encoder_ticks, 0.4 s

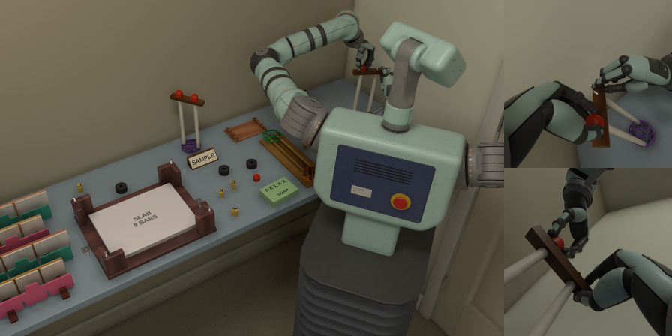R joints 53 2 -48 61 -99 -53 153, 616 123 198, 90 45 0, 0 0 100, 2, tips 13 28 104, 13 47 106, 5 38 53. L joints 76 61 -50 95 100 -81 42, 580 185 222, 0 1 -100, -86 51 1, 15, tips 13 -25 105, 20 -52 106, 5 -53 105. Torso joints 252. Base. Camera -1104 -79 1221, 70 28 -66, 37 -93 0
2655,2073,1501,2746,925,1448,3794,2,13,28,104,13,47,106,5,38,53,2916,2747,1475,3130,3188,1125,2527,15,13,-25,105,20,-52,106,5,-53,105,252,0,0,2048

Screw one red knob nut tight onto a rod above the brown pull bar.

2656,2074,1501,2748,925,1449,3791,0,16,58,90,22,12,83,5,38,52,2916,2636,1568,2857,3570,920,1872,0,14,-38,101,19,-46,104,5,-47,103,251,0,0,2048
